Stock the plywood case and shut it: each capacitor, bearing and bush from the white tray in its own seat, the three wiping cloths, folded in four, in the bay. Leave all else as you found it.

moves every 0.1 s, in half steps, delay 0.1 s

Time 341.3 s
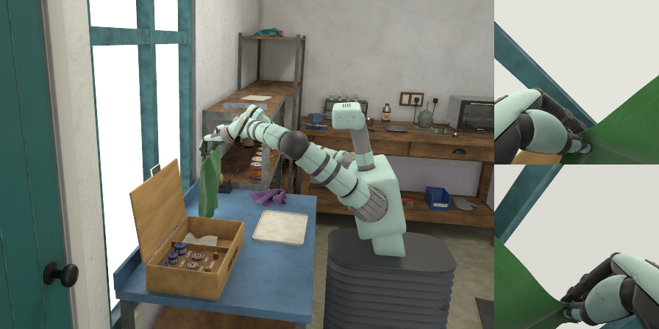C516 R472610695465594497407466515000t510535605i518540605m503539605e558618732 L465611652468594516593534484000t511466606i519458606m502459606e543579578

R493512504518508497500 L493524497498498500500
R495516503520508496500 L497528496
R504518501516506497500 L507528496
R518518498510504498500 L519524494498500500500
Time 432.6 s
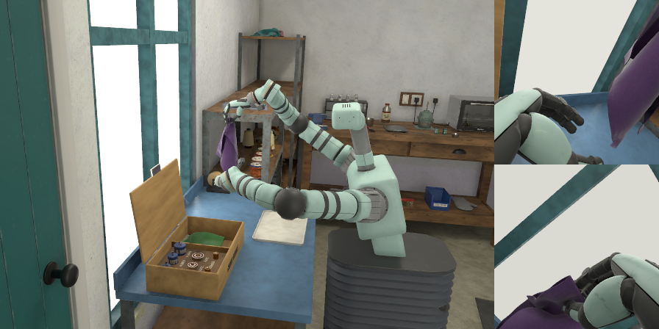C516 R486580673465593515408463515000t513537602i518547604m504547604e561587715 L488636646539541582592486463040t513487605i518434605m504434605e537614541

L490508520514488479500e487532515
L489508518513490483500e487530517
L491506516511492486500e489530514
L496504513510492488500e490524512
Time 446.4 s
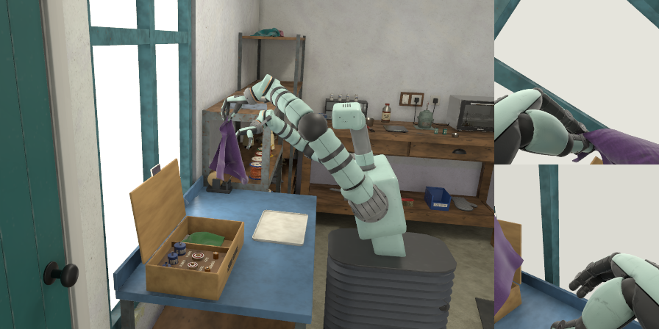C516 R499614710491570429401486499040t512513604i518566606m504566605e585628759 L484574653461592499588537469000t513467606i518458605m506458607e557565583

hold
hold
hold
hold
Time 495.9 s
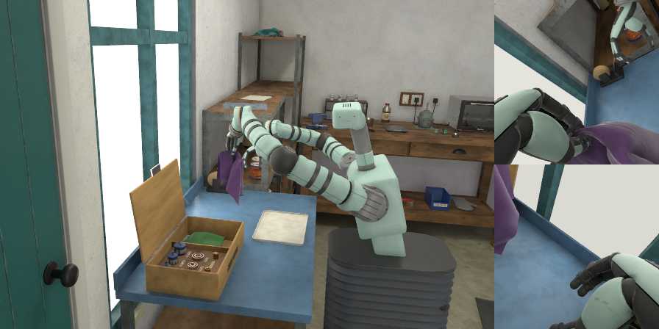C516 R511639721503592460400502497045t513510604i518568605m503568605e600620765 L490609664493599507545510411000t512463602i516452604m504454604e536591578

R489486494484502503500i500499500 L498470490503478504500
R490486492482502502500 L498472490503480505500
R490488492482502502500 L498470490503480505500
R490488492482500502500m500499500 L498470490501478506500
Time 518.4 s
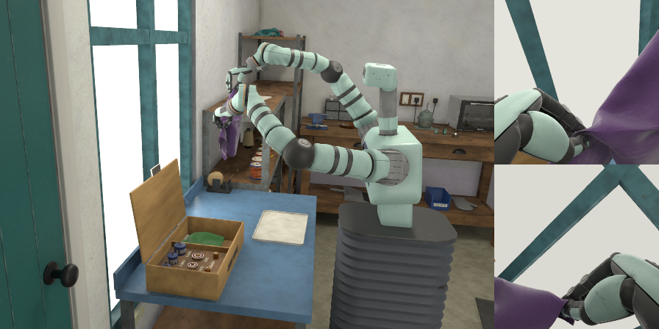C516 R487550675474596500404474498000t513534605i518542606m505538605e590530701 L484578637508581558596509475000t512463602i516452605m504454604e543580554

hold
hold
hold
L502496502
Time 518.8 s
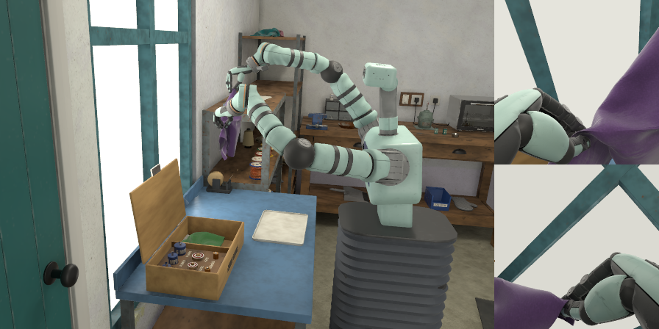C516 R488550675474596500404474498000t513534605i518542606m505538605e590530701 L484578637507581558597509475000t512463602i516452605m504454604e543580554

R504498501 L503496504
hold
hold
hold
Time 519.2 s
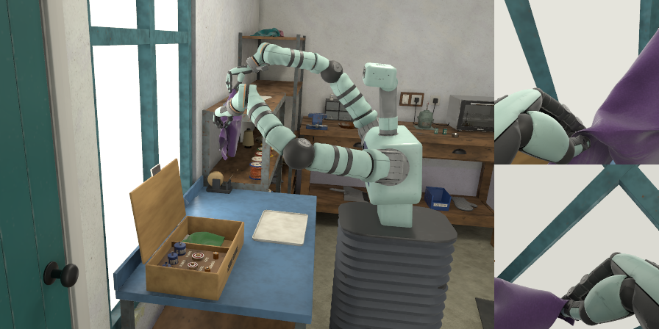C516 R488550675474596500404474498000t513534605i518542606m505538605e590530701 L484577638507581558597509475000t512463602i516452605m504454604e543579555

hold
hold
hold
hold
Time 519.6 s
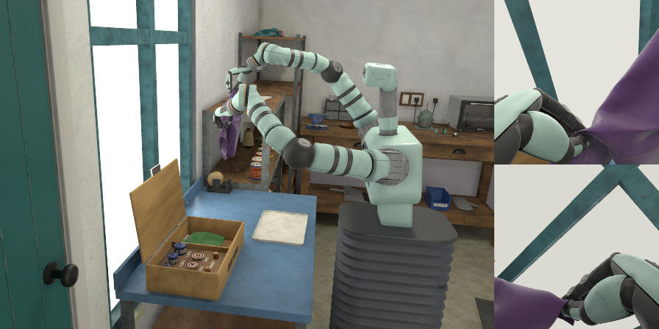C516 R488550675474596500404474498000t513534605i518542606m505538605e590530701 L484577638507581558597509475000t512463602i516452605m504454604e543579555

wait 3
L503498504t503485493i501512495m500504498
L503500504t501497498i501503498m500497500
L505500503t500512501i501493500m500490501
Lt500517502i500489501m500488501
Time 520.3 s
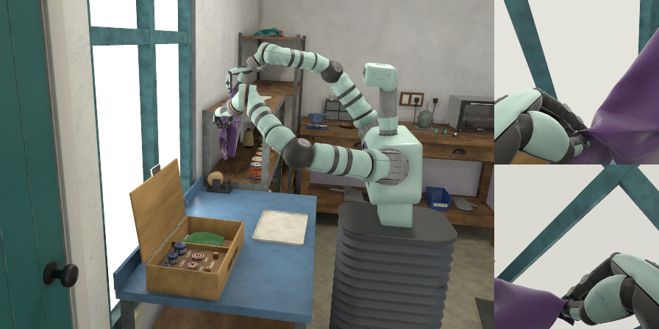C516 R488550675474596500404474498000t513534605i518542606m505538605e590530701 L484578638507581558597509475000t513463602i518452604m504452604e543580555

Lt500519502i500489501m500490501
Lt500511502i500494501
Lt500504500m500499500
hold
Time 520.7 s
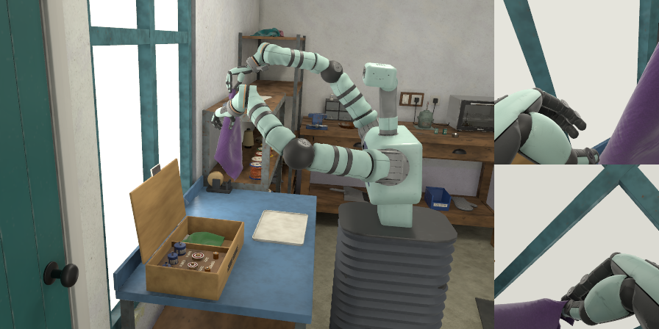C516 R488550675474596500404474498000t513534605i518542606m505538605e590530701 L484578638507581558597509475028t513481605i518441605m504441605e543580555

R504496499502502500500 L503498493502500498500t500501500i500498500m500498500
L502500481507498496500m500498500
R504496497504502499500e487508498 L502506469513498495500t500504500i500496500m500495500
R503496493508502500500e487510496 L500512457517498493500
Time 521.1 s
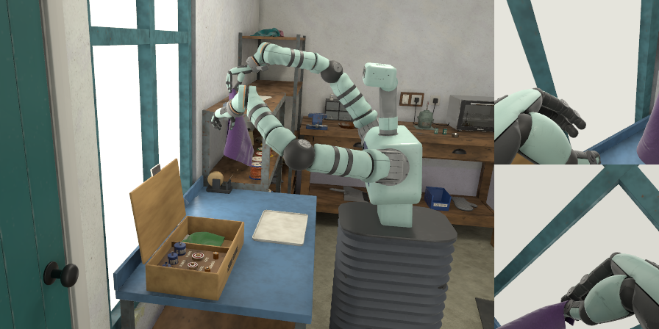C516 R488550675474597501403474499000t513534605i518542606m505538605e590531700 L484578636508579561597508477030t513482605i518439605m503439605e544582551

R503496493508502500500 L500518457520496490500t500504500i500496500m500496500
R503496493508502498500 L501526463518496490500t500503500
R503494495508502500500e487508488 L503534473517498493500
R503494495508502500500 L504540481517498493500
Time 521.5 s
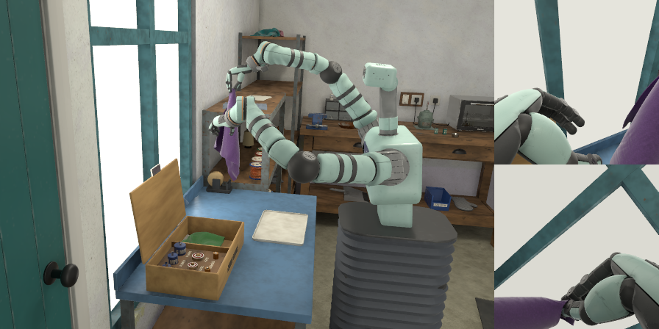C516 R488549674474596507403474499000t513534605i518542606m505538605e588531698 L484583627511569571598505480038t513486604i518435605m503435605e547590542

R503494495508502500500 L506546489515498493500t500501500
R505494495508504500500e488508490 L504548491515496493500
R505494493506504501500 L504548491515496493500
R503494495506502501500 L505542493513498493500
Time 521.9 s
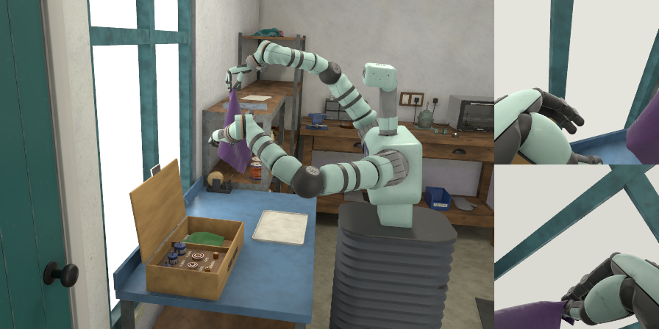C516 R488549672474596514403474499000t513534605i518542606m505538605e587532696 L484594625513559580598502483039t513486604i518435605m503435605e550599536

R503496495506500499500 L505532495509500496500
R504496497504500499500e485512499 L504522497505498497500
L504512499504498497500
L504504501502500500500
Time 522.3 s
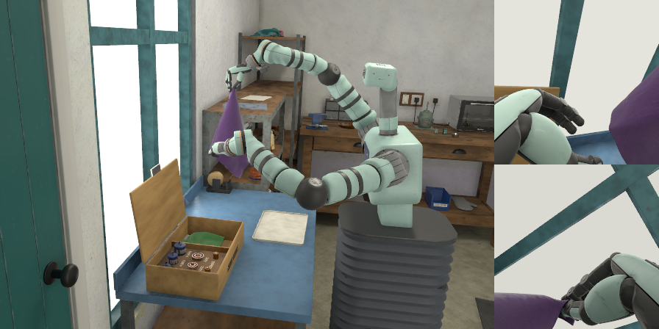C516 R487548671475595517403474499000t513534605i518542606m505538605e586533696 L484601623514553583599499484039t513487604i518435605m503435605e552603534

hold
hold
hold
R504500501 L502498502
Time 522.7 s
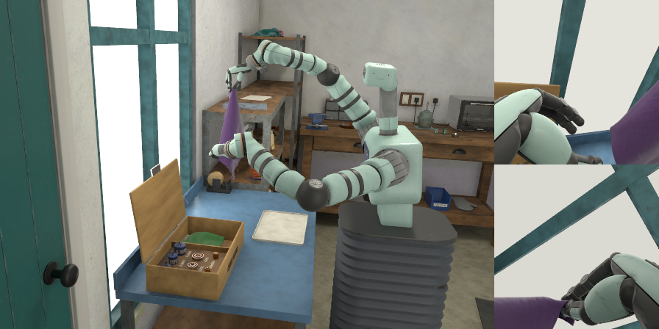C516 R487548671475595517403474499000t513534605i518542606m505538605e586533696 L484601623514553584599500484039t513487604i518435605m503435605e552604534

R502510502e482524510 L500508502e495510503
R498524502e470548522 L500524502e492528502
R495542505e465566529 L499540504500500498500e490544500
R497552505500500498500e467570531 L498550502e489552498
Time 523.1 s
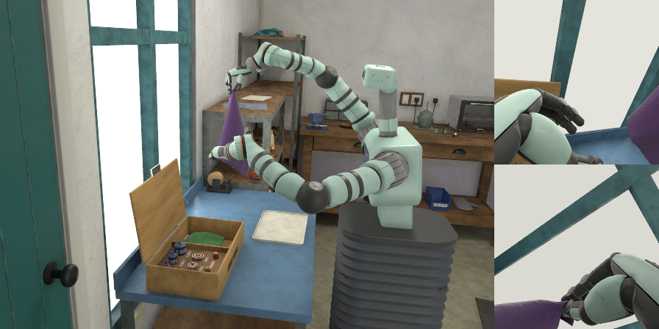C516 R487552671475595517403474499000t513534605i518542606m505538605e581541700 L484606623514553584599499484039t513487604i518435605m503435605e551609534

R501554504e469570531 L500554502e489554496
R504546501e472564526 L502546502e489550496
R506538501e475558517 L506538501e487546496
R507538503e474558515 L506536501e487546496
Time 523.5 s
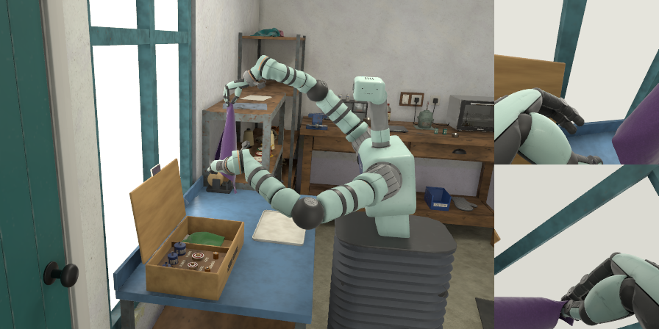C516 R486565671476596517403475499000t513534605i518542606m505538605e576555707 L483618623514553584599499484039t513487604i518435605m503435605e549620532

R506536501e474560513 L504534501e485546499
R503534504e476558511 L502532502e485544497
R504536501e474560511 L502534502e487544496
R508532500e474560511 L504534501e487542494
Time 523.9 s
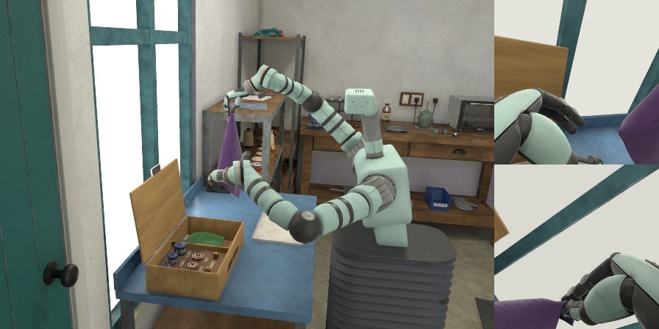C516 R486574672476596517403475499000t513534605i518542606m505538605e571567710 L484627623514553584599499484039t513487604i518435605m503435605e547630530

R510522500500500502500e475556507 L506522501e487536494
R512506500e478546500 L508506500500500502500e487526496
R510494500e485526497 L508492500
hold
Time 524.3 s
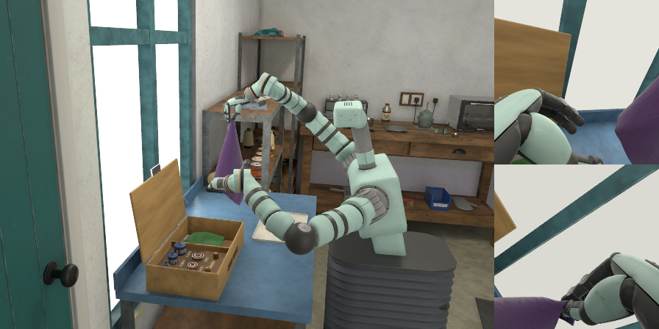C516 R487578671475595517403475499000t513534605i518542606m505538605e568576712 L484631623514553584599499484039t513487604i518435605m503435605e545635528

hold
hold
hold
hold
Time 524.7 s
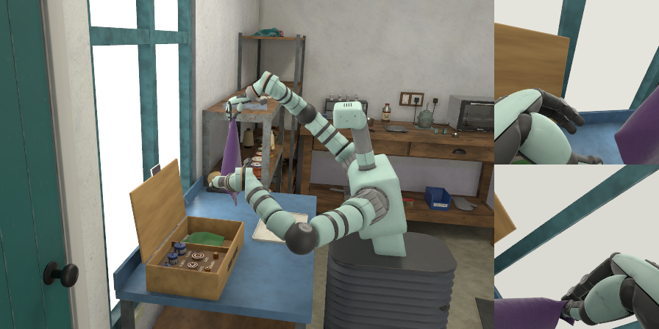C516 R488577671475595517403474499000t513534605i518542606m505538605e568576712 L485630623514553584599500484039t513487604i518435605m503435605e545634528

hold
hold
hold
hold
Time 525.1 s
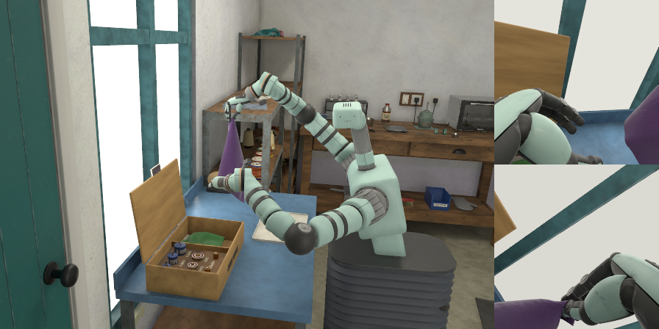C516 R487578671475595517403475499000t513534605i518542606m505538605e568576712 L484631623514553584599500484039t513487604i518435605m503435605e545634528

hold
hold
hold
hold
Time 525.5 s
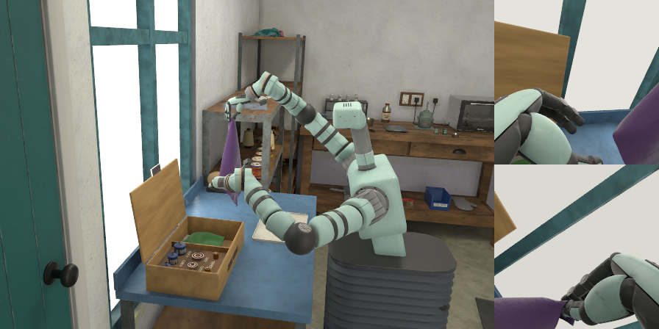C516 R487578671475595517403475499000t513534605i518542606m505538605e568576712 L484631623514553584599500484039t513487604i518435605m503435605e545634528

hold
hold
hold
hold
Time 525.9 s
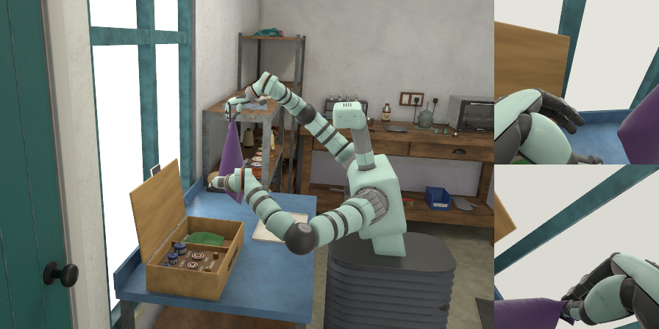C516 R487578671475595517403475499000t513534605i518542606m505538605e568576712 L484631623514553584599500484039t513487604i518435605m503435605e545634528

hold
hold
hold
hold
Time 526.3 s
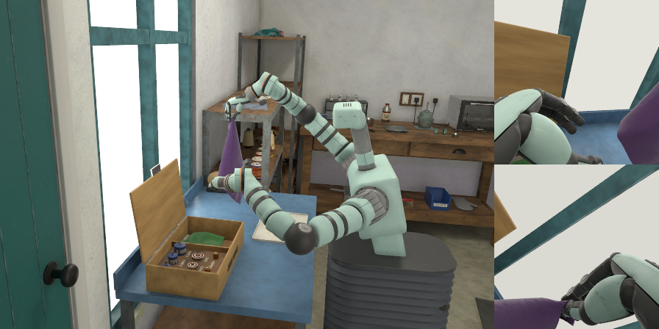C516 R487578671475595517403475499000t513534605i518542606m505538605e568576712 L484631623514553584599500484039t513487604i518435605m503435605e545634528

hold
hold
hold
hold
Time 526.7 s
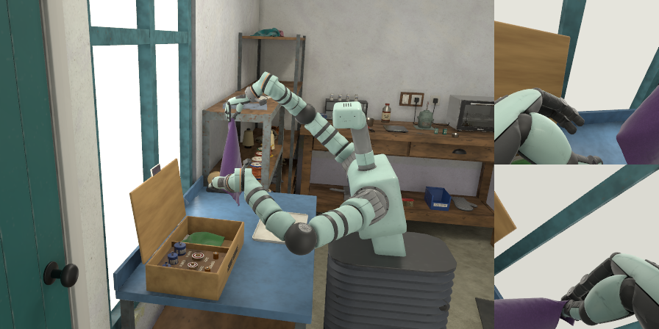C516 R487578671475595517403475499000t513534605i518542606m505538605e568576712 L484631623514553584599500484039t513487604i518435605m503435605e545634528

hold
hold
hold
hold
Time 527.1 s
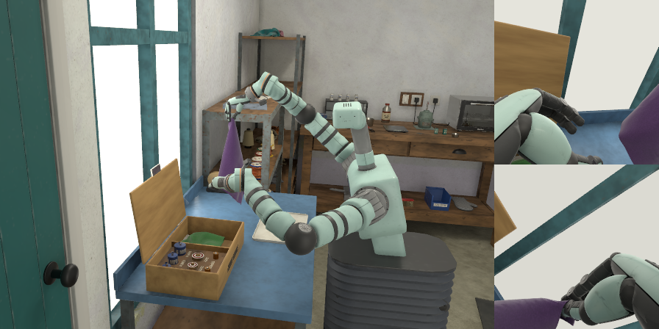C516 R487578671475595517403475499000t513534605i518542606m505538605e568576712 L484631623514553584599500484039t513487604i518435605m503435605e545634528

hold
hold
hold
hold
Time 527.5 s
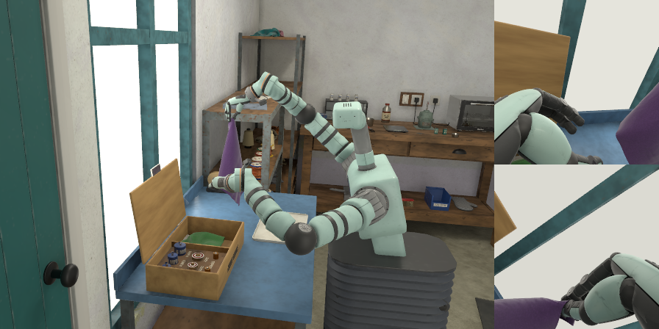C516 R487578671475595517403475499000t513534605i518542606m505538605e568576712 L484631623514553584599500484039t513487604i518435605m503435605e545634528

hold
hold
hold
hold
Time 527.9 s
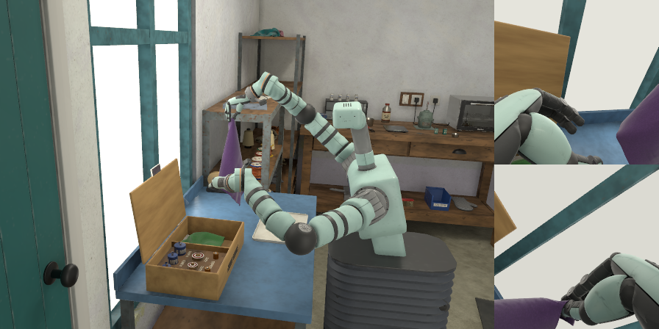C516 R487578671475595517403475499000t513534605i518542606m505538605e568576712 L484631623514553584599500484039t513487604i518435605m503435605e545634528

hold
hold
hold
hold
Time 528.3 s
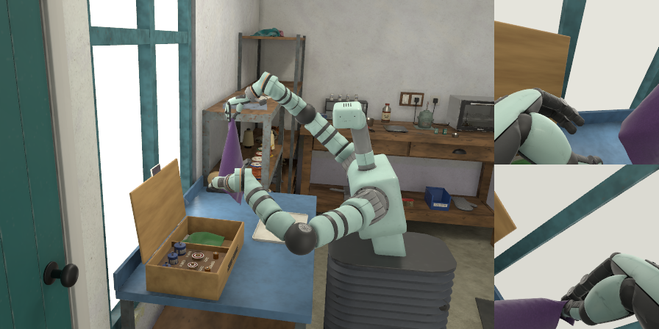C516 R487578671475595517403475499000t513534605i518542606m505538605e568576712 L484631623514553584599500484039t513487604i518435605m503435605e545634528

hold
hold
hold
hold
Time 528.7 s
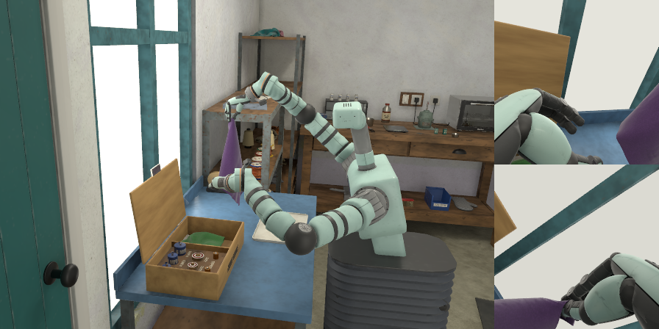C516 R487578671475595517403475499000t513534605i518542606m505538605e568576712 L484631623514553584599500484039t513487604i518435605m503435605e545634528

hold
hold
hold
hold
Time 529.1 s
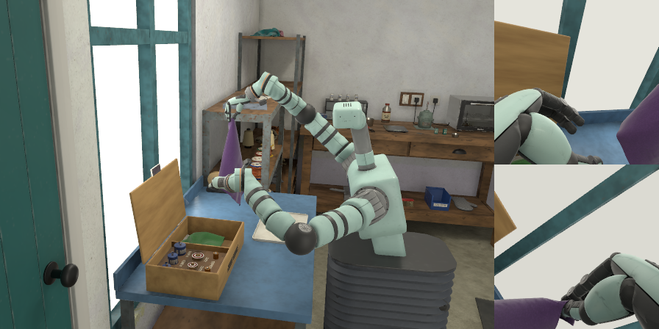C516 R487578671475595517403475499000t513534605i518542606m505538605e568576712 L484631623514553584599500484039t513487604i518435605m503435605e545634528

hold
hold
hold
R507496503502496500500 L503496504500502500500
R509496502504490499500 L503496504500504500500
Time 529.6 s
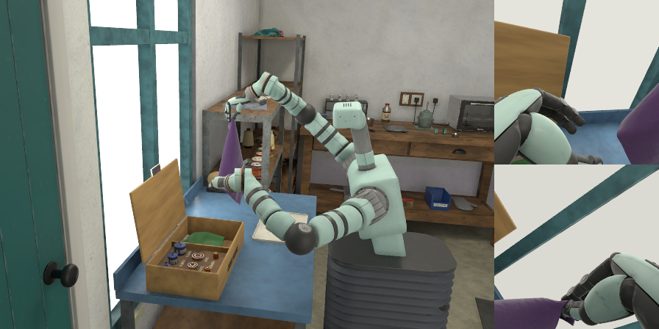C516 R487578671475595517403475498000t513534605i518542606m505538605e568576712 L484631623514553584599500484039t513487604i518435605m503435605e545635528

R510496500504486499500 L502496502498504500500
R512494500506482499500 L502496502500506500500
R512494500506480499500 L503494504500508502500
R512496500506480499500 L503494504500506500500
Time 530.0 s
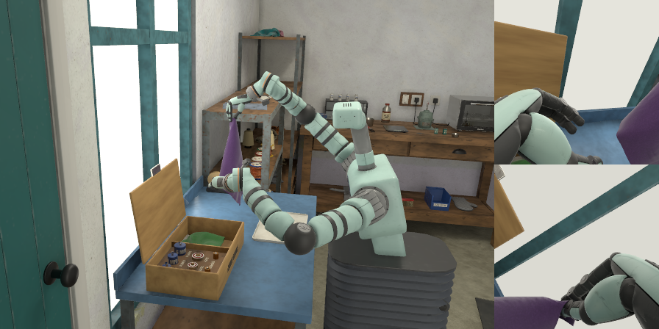C516 R489577671473595518404476486000t513534605i518542606m505538605e568577715 L484631623517553583598500480039t513487604i518435605m503435605e544635529

R512496500506480499500 L502496502500506500500
R512494500506478499500 L504496501500506500500
R512494500508478498500 L504494501500506500500
R512496500507480496500 L502494502500506500500
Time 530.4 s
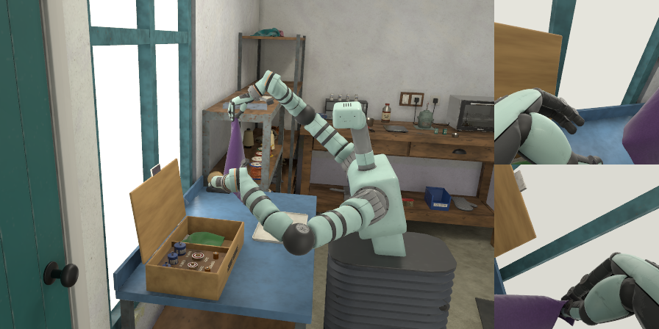C516 R491577670471594518407477470000t513534605i518542605m505538605e568578717 L485630624521553582597499475039t513487604i518435605m503435605e544636530

R512496500505480497500 L503496504500508502500
R512494500506480499500 L503496504500508502500
R512494500506480499500 L502496502500506500500
R512496500506480499500 L502494502498506500500
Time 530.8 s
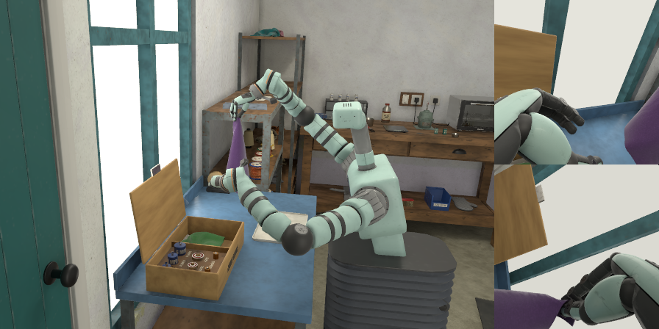C516 R493576670470594518413481455000t513534605i518542605m505538605e568580719 L485630624525553581595500470039t513487604i518435605m503435605e543637531

R512496500506480499500 L502494502498506500500
R512494500506480499500 L503496504500506500500
R512494500506480499500 L503496504500506500500
R512496500506480499500 L502496502500506500500
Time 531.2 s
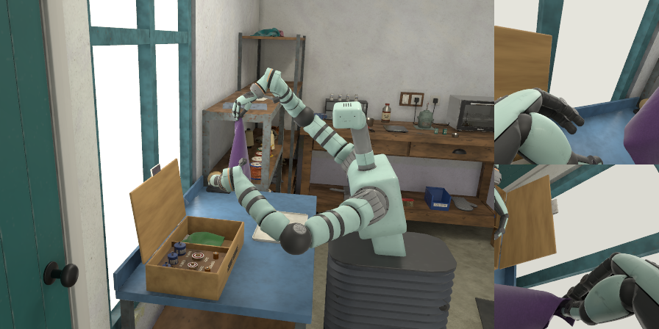C516 R495576670468593518421484441000t512534605i518542605m505538605e567581720 L485630624529553579594500465039t513487604i518435605m503435605e542637533

R512496500506480499500 L502496502500506500500
R510496500506478501500 L502496502500506500500
R510496500506478501500 L502494502500506500500
R512494500504480501500 L502494502500506500500
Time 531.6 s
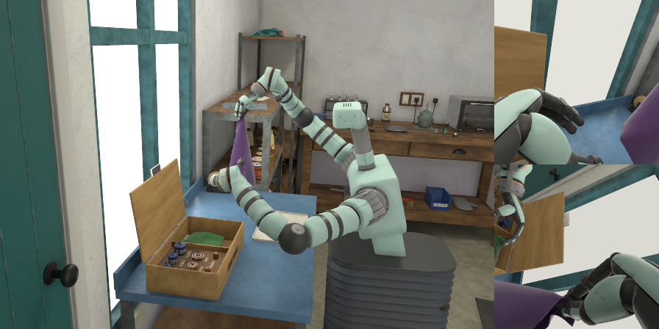C516 R496575669465592517431487429000t512535605i518542605m505538605e567582721 L485630624533553578592500461039t513487604i518435605m503435605e541637534

R512496500504480501500 L504494501500508500500
R510496500506480501500 L502496502500508500500
R510496500506480501500 L503496504500506500500
R510496500504480501500i498485493 L503496504500506502500
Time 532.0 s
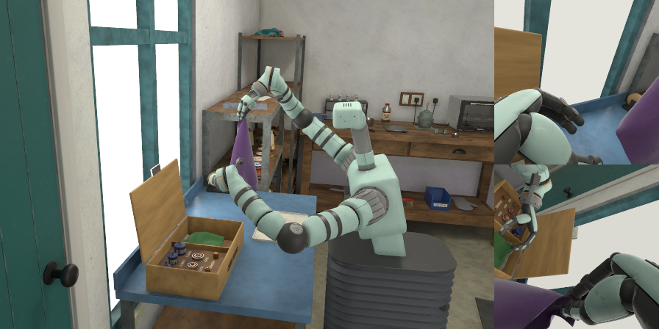C516 R498575669462591515443490418000t512535605i518542605m505538605e566583721 L485629624537553576590500456039t513487604i518435605m503435605e540638536

R512496500505480503500 L502494502500506502500
R512494500507478503500 L502494502500506500500
R510496500506478501500 L504496501500506500500
R510496500504480501500 L502498502500506500500
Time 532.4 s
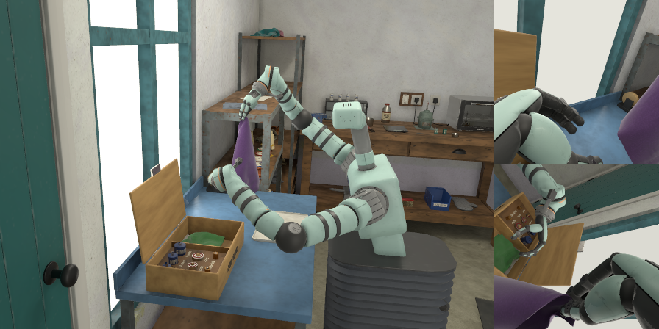C516 R500574669458590513457493410000t513535605i519541605m505538605e565585721 L485629625541553574588500452039t513487604i518435605m503435605e539638537

R510496500504480501500 L502496502500506500500
R512496500506480501500 L502494502500506500500
R512494500506480501500 L502496502500506500500
R510494500507480503500 L505496503500508500500
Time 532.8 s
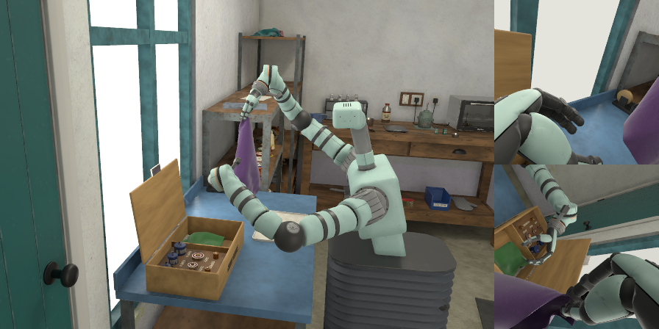C516 R501574668456589510471496404000t512535605i519541605m505538605e565585721 L485629625544553572585500448039t513487604i518435605m503435605e538638539

R510496500505482503500 L505494503500506500500
R510498500504484501500 L502496502498504500500
R508496500502488500500 L502496502498504500500
R506496501502492500500
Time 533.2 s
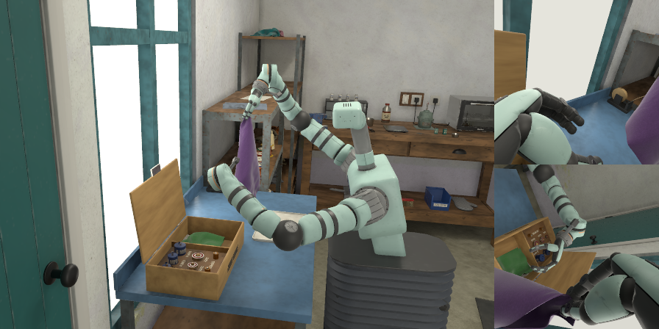C516 R503574668454588507484499401000t512535605i519541605m505538605e564585720 L485628625547553570583500444039t513487604i518435605m503435605e537638541

hold
hold
hold
hold
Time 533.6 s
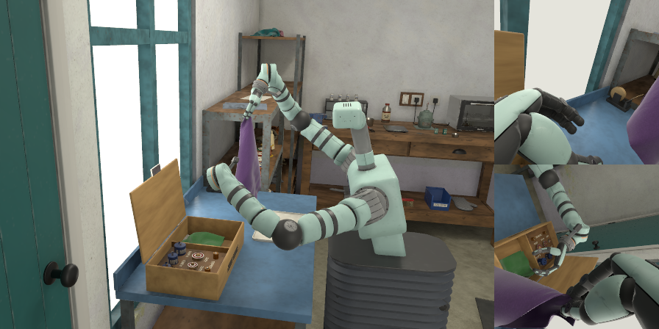C516 R503574668454588506487500401000t512535605i519541605m505538605e564585720 L485628625548553570583500444039t513487604i518435605m503435605e537638541

hold
hold
hold
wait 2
R506492501500498502500 L504490499
